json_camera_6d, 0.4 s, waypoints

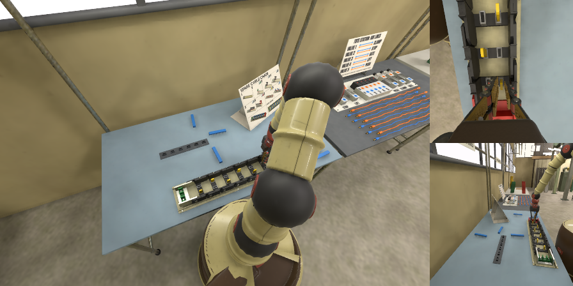R 285 94 989, 0 59 80, -37 -75 55, 15. Base. Camera 1732, 0 -59 -81
{"arm": {"position": [0.285, 0.094, 0.989], "rotation": [-0.929, 0.301, -0.218, -0.371, -0.746, 0.553], "gripper": 0.015}, "base": [0.000, 0.000, 0.000]}

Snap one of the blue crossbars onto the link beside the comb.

{"arm": {"position": [0.289, 0.062, 0.956], "rotation": [-0.941, 0.273, -0.200, -0.338, -0.755, 0.561], "gripper": 0.015}, "base": [0.000, 0.000, 0.000]}
